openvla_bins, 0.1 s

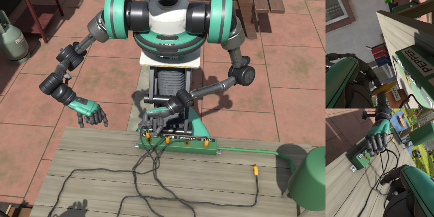R -268 62 1067, 8 83 56, 100 -5 -7, 54, tips 15 0 124, 15 94 125, 6 44 74, -10 40 66, -21 39 60. L -66 112 1119, -32 91 -25, 93 26 -25, 3, tips 18 -34 106, 18 -57 108, 7 -45 63, -10 -43 56, -22 -42 51. Base. Camera 1035, -4 -63 -78

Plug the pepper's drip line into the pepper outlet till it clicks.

128 128 128 128 128 128 146 128 128 128 128 128 128 128 128 128 128 128 128 128 128 128 128 131 131 128 128 128 0 128 128 128 128 128 128 128 128 128 128 128 128 128 128 128 128 128 128
